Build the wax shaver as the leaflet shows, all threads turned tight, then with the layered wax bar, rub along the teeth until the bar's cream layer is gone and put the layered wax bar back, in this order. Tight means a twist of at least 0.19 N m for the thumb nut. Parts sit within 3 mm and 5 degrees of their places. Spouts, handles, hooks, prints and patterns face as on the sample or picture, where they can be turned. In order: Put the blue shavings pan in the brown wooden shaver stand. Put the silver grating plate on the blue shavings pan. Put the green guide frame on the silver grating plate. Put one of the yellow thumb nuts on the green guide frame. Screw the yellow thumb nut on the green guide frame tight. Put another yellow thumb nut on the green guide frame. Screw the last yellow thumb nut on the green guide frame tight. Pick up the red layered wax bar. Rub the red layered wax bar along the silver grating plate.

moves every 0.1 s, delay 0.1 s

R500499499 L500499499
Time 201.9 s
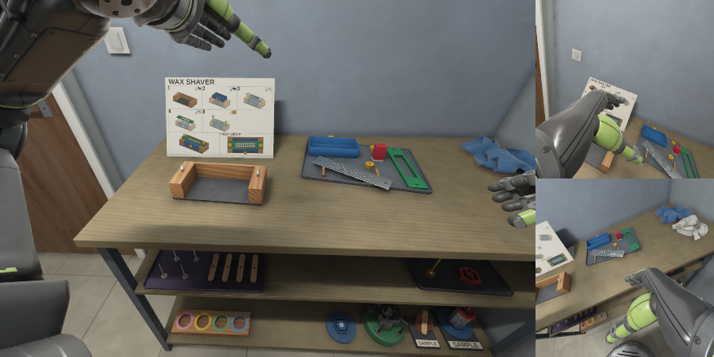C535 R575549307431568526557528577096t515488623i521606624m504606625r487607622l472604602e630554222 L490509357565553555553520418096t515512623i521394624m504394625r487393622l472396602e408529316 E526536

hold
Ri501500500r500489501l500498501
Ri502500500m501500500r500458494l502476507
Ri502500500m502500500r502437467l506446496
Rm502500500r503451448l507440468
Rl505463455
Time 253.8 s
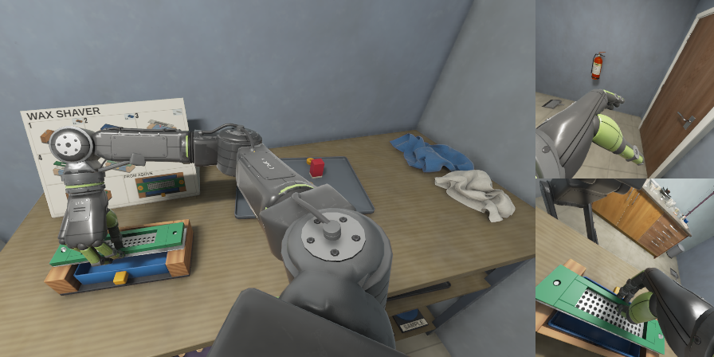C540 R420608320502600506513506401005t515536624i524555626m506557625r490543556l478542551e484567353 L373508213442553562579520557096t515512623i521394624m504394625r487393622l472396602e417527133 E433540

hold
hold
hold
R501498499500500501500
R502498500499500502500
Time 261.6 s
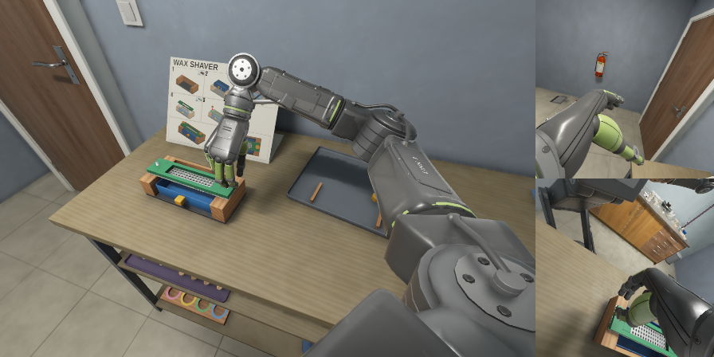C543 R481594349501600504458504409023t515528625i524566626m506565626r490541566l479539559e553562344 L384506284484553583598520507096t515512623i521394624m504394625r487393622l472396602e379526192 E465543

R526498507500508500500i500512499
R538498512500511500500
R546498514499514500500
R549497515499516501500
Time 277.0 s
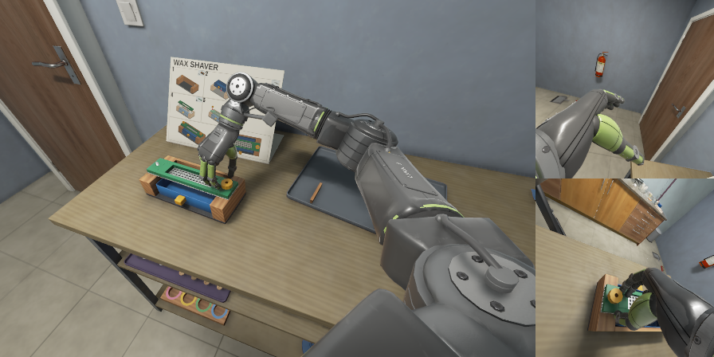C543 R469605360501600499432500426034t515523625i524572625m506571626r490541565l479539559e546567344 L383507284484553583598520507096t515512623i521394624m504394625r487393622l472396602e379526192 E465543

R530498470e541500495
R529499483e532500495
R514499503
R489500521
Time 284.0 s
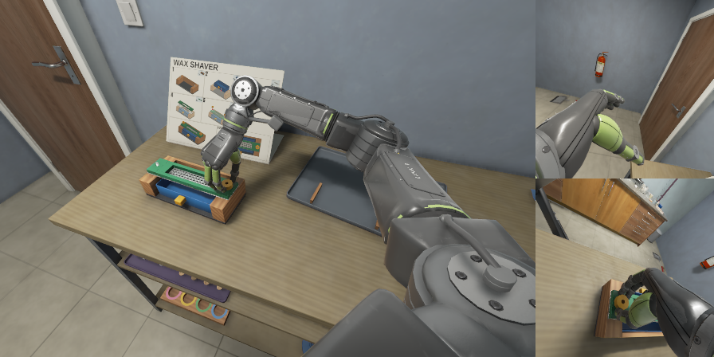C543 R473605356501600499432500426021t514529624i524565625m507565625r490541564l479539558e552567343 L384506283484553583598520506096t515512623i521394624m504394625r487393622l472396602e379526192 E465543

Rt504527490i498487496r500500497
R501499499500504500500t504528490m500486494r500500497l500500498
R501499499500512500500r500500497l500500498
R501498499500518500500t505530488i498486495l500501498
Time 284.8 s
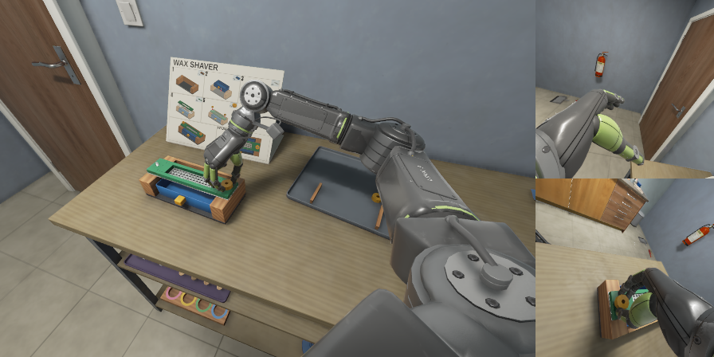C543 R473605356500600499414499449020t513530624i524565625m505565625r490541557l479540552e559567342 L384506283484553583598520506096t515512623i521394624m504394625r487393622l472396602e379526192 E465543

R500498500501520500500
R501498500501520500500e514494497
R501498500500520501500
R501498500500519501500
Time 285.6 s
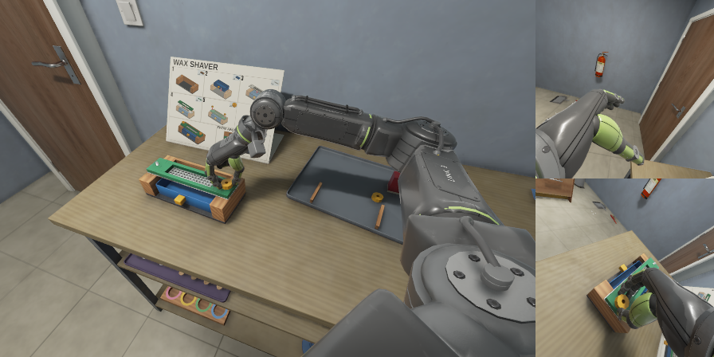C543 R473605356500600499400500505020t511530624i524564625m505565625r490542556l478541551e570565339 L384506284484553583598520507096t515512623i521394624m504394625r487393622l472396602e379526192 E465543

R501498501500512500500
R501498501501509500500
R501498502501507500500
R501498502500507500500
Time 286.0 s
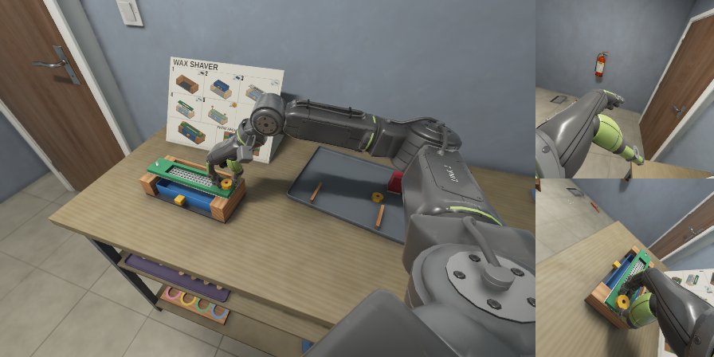C543 R473605356500600499403500524020t512530624i524563625m506566625r490543556l478541551e571564339 L383506284484553583598520507096t515512623i521394624m504394625r487393622l472396602e379526192 E465543

R501498502500508500500
R502498503500508500500
R502498503501507500500
R502498503501507499500
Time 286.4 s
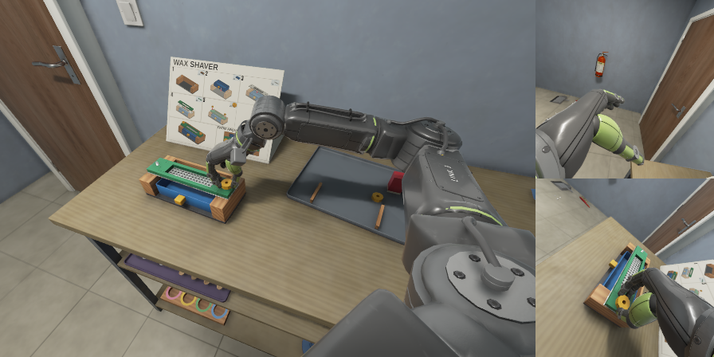C543 R473605356499600499406500533020t513530624i524562624m506566625r490543556l478541551e571564339 L383506284484553583598520507096t515512623i521394624m504394625r487393622l472396602e379526193 E465543

R502498503500508499500
R502498503500508500500t511530488m500482493
R502498503500508500500
R502498503501508500500e498495501
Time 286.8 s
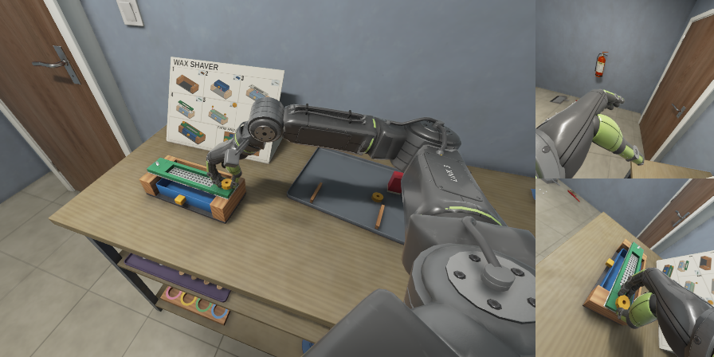C543 R473605356500600499409500542019t513530624i524562624m506566625r490543556l478541551e571564339 L383506284484553583598520507096t515512623i521394624m504394625r487393622l472396602e379526193 E465543

R502498503501508500500
R502498503500508500500
R502498503500508499500
R502498502500508499500
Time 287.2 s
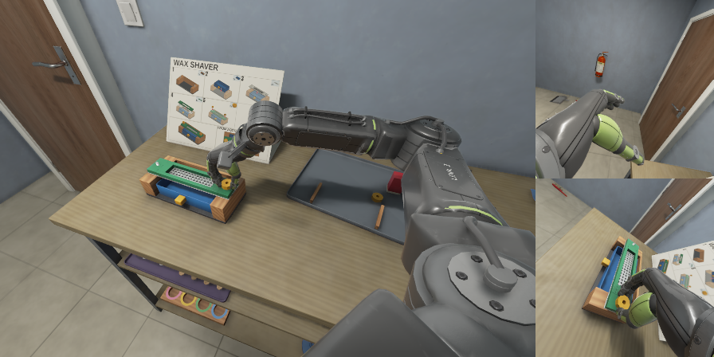C543 R473605356499600499414500551019t513530624i524562624m508566626r490543556l478541551e571564339 L383506284484553583598520507096t515512623i521394624m504394625r487393622l472396602e379526192 E465543

R501499500500498501500t512530487i497489496m498481491
hold
hold
hold
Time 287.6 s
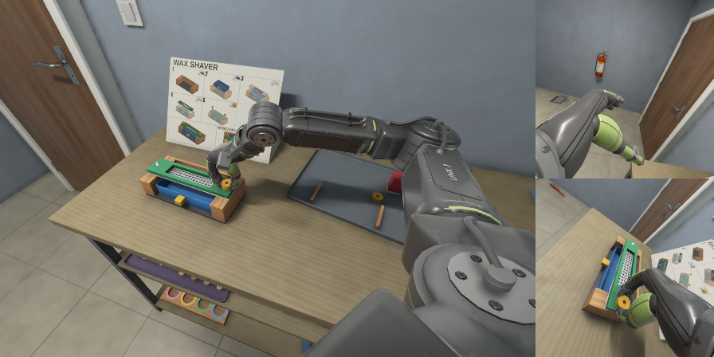C543 R473605355498600499414499551019t514530624i523562624m507566625r490543556l478541551e571564339 L383506284484553583598520506096t515512623i521394624m504394625r487393622l472396602e379526192 E465543

hold
R501497500t506517495i499494498m499489496
R501496501t500502500i500499500m500499500
R501496501t500498500i500502500m500502500
Rt500497500i500504500m500504500
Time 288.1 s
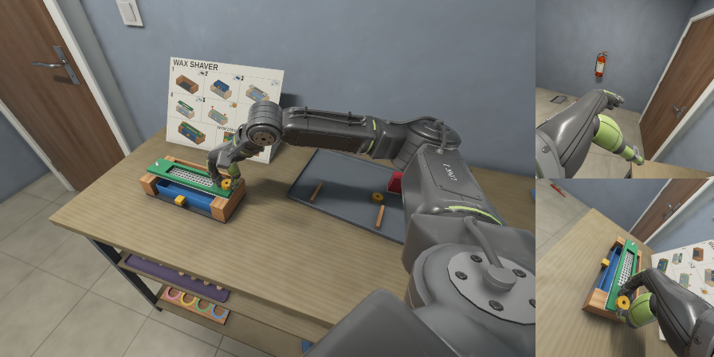C543 R473605356499600499414499551022t514528624i524563625m508567626r490543556l478541551e571564339 L383506284484553583598520507096t515512623i521394624m504394625r487393622l472396602e379526192 E465543

Rt501492499i500510500m500509499r500499502l500499502
Rt501490499i500512500m499507499r500498504l500499503
Rt501493500i500508501m499504500r500499503
R501498498t500495500i500506500m499504500r500499506l501499505
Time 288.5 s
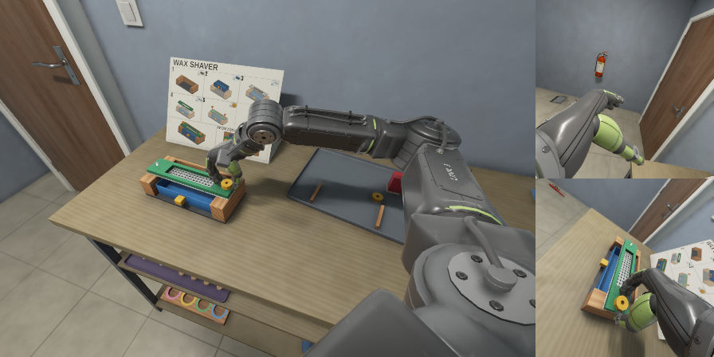C543 R473604356498600499414499551041t515519624i524574625m507575625r490541559l478540553e571563339 L384506284484553583598520507096t515512623i521394624m504394625r487393622l472396602e379526192 E465543

R501493498t500496500i500504500m500505500
R504486499501499499500t500497500m500504500r500499504l500500503
R515480499505496498500i500502500r500500502l500500502
R528477499510494497500r500500502
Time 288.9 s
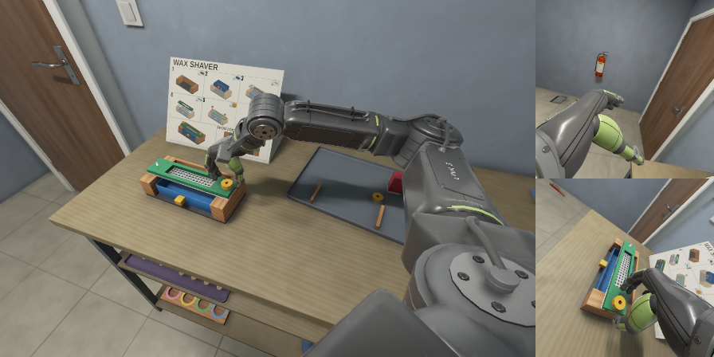C543 R474600356500600501413499550050t515515624i524579625m507580625r490540564l478540558e571562339 L384506284484553583598520507096t515512623i521394624m504394625r487393622l472396602e379526192 E465543

R538484500514492497500
R543491500515491498500l501500501
R545496500516491498500
R545497500516491498500
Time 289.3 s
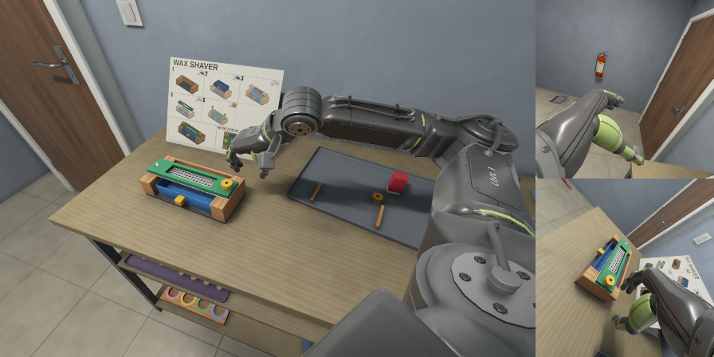C543 R491594357501598522408493538051t515514624i524580625m507580625r490540566l479539559e585558332 L384506284484553583598520506096t515512623i521394624m504394625r487393622l472396602e379526192 E465543

R547497500515490498500
R550497500513490499500
R552498500510489500500
R554499501507489500500e534483441
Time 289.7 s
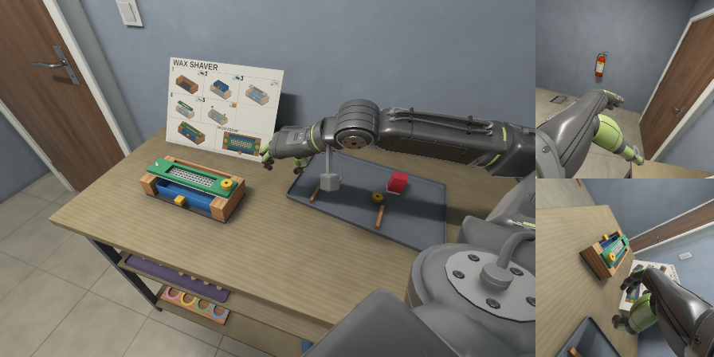C543 R511593358498591542403487522051t515514624i524580625m507580625r490540566l479539559e605553313 L383506284484553583598520506096t515512623i521394624m504394625r487393622l472396602e379526192 E465543

R552499503503489499500e523488450
R550499504499489499500e515495461
R549500505495488498500e509503474
R550500505492487497500
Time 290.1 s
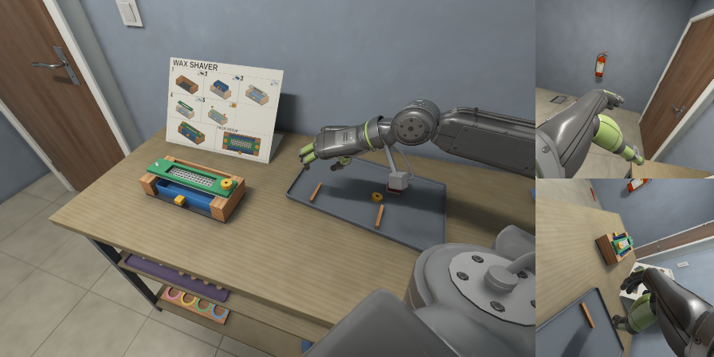C543 R534593360491590543401487506051t515514624i524580625m507580625r490540566l479539559e617548291 L383506284484553583598520506096t515512623i521394624m504394625r487393622l472396602e378526193 E465543

R548501504489486497500
R543500504487487496500
R541501504486488494500
R540502505486489493500
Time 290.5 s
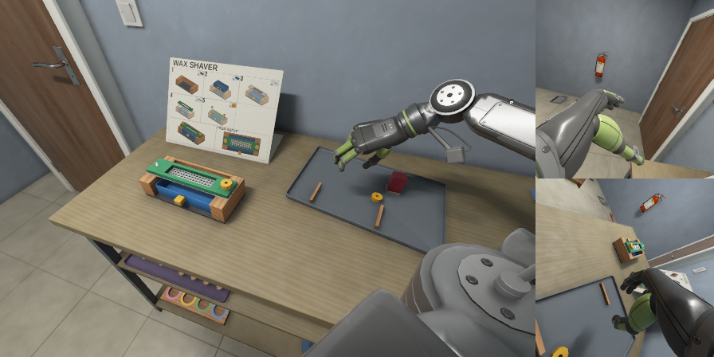C543 R557594362489597524401492487051t515514624i524580625m507580625r490540566l479539559e617550290 L383506284484553583598520506096t515512623i521394624m504394625r487393622l472396602e378526192 E465543

R539506505486489492500
R537512504486489491500
R531522503488491492500
R523531502492494494500
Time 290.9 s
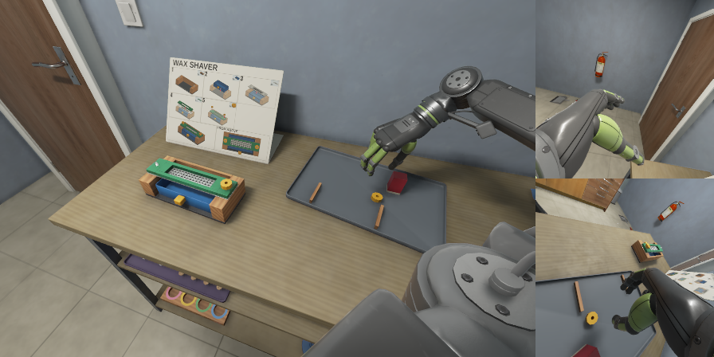C543 R572598363496600506403497474051t515514624i524580625m507580625r490540566l479539559e614550297 L383506284484553583598520506096t515512623i521394624m504394625r487393622l472396602e378526192 E465543

R513535501495496496500
R505536499
R500529499
R499520499500500499500
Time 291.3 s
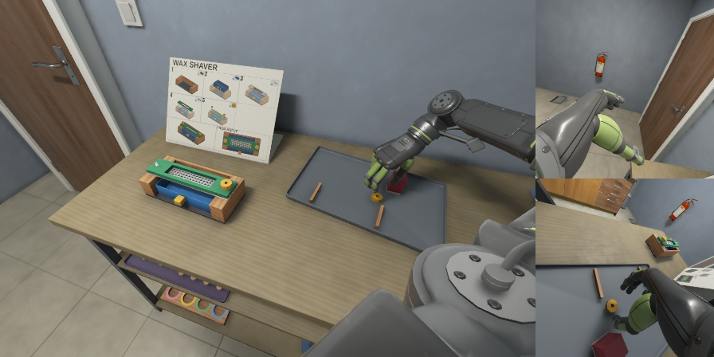C543 R577613363500600499405500470051t515514624i524580625m507580625r490540566l479539559e612551303 L383506284484553583598520506096t515512623i521394624m504394625r487393622l472396602e378526192 E465543

R499510499
hold
hold
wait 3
R498498500
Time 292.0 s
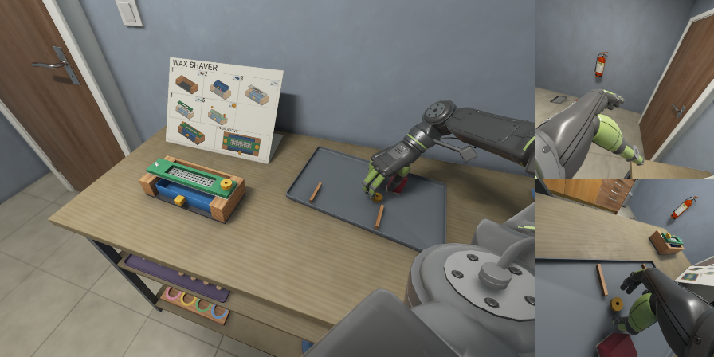C543 R577618363501600499405500470051t515514624i524580625m507580625r490540566l479539559e611551304 L383506284483553583598520507096t515512623i521394624m504394625r487393622l472396602e378526192 E465543

hold
hold
hold
R499503499t500505500i500495500m500495500
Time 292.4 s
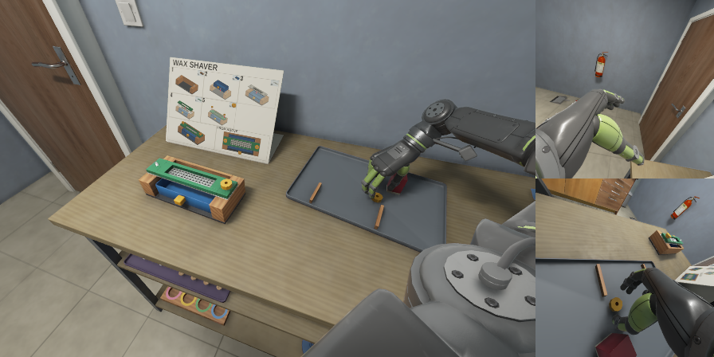C543 R577617363501600499405500470051t515514624i524580625m507580625r490540566l479539559e611551304 L383506284483553583598520507096t515512623i521394624m504394625r487393622l472396602e378526192 E465543

R499508499
R499511499i500495500m500495500
R499511499t500503500i500496500m500495500
R499509499t500503500i500496500m500495500
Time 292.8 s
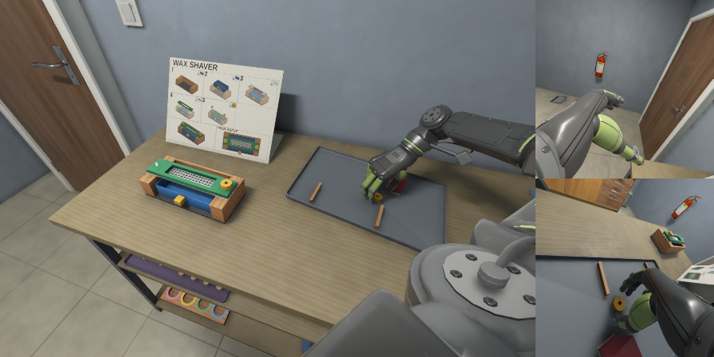C543 R577621363500600499405500470041t515519624i524574625m507574625r490540566l479539559e611551305 L383506284484553583598520507096t515512623i521394624m504394625r487393622l472396602e378526192 E465543

R500506499500500501500t500503500i500496500m500495500
Rt500503500i500496500m500495500
R499500500t500503500i500496500m500495500
Rt500503500i500496500m500495500
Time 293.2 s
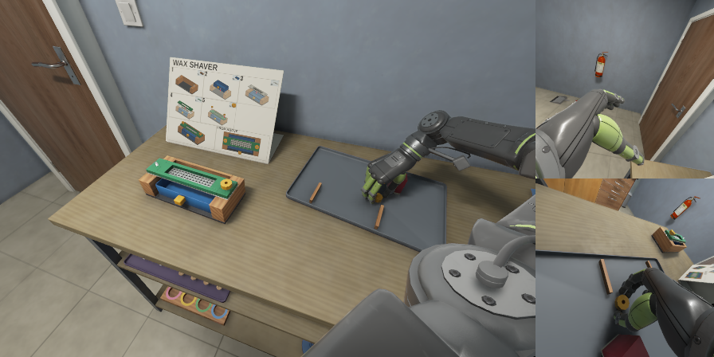C543 R577624363499600499405499470030t515523624i524568625m506567625r490540566l479539559e610552306 L383506284483553583598520507096t515512623i521394624m504394625r487393622l472396602e378526192 E465543

Rt500503500i500496500m500495500
Rt500503500i500496500m500495500
Rt500499500i500496500m500499500
Ri500496500
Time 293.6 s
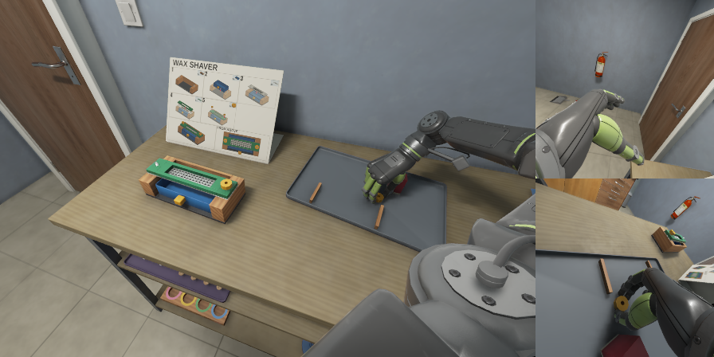C543 R577624363500600499405499470025t515524624i524564625m507563626r490540566l479539559e610552306 L383506284483553583598520507096t515512623i521394624m504394625r487393622l472396602e378526192 E465543

R499497499t500501500i499500500m500498499
R499492499t501509498i499499499m500495498r500500499l500500499
R499484499t501516497i499496499m499493498r500500497l500500497
R499472499t502519496i499493498m499492497
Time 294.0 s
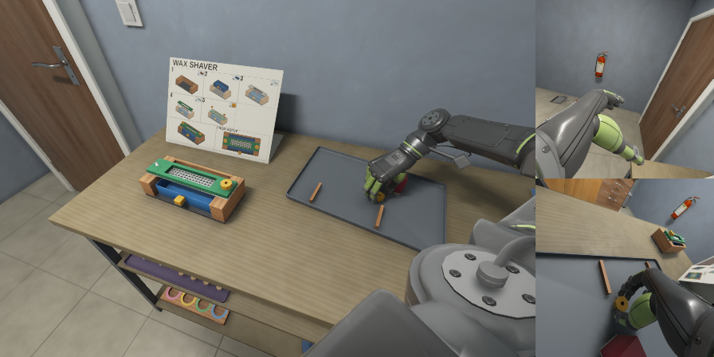C543 R577622363500600499405499470024t515524624i523563625m507562625r490540565l479539559e610552305 L383506284483553583598520507096t515512623i521394624m504394625r487393622l472396602e378526192 E465543

R499462499t501516496i499492498m499491497r500500497l501500497
R497457500t501516496i499490497m500490496r500500497
R491457501500501500500t501513497i499492498m500491497l501501498
R477466502500502500500t500511497i499493498m500493497r500500497l500500498
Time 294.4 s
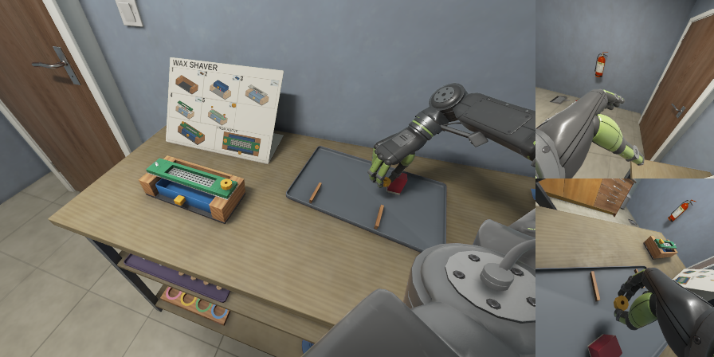C543 R576606363500600499405499470021t515526624i524563625m506562625r490540561l479540555e612550303 L383506284483553583598520507096t515512623i521394624m504394625r487393622l472396602e378526192 E465543

R463475503500503500500i499494498l500500498
R453486505500504500500r500501497l500500498
R448494505500505500500m500494498l500501498
R446499505500505500500
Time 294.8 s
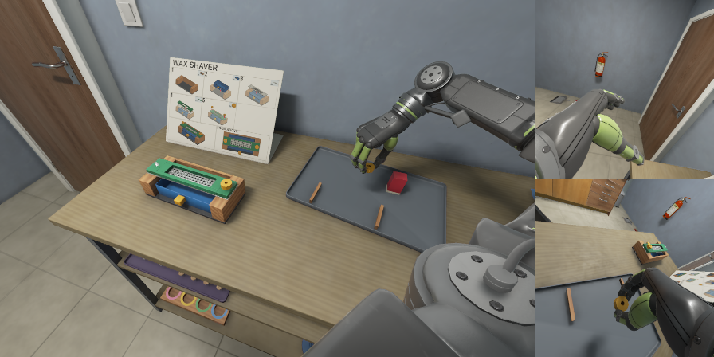C543 R560597365500600499403500475022t515525624i524562625m506561625r490541558l479540553e610551306 L383506284483553583598520507096t515512623i521394624m504394625r487393622l472396602e378526192 E465543

R447500505500505500500t501513497r500501498l500501499
R448499505500505500500m500493497l500501499
R448499505501505500500t501515497i499493498m500492497r499501499
R447499505501505501500r499502499
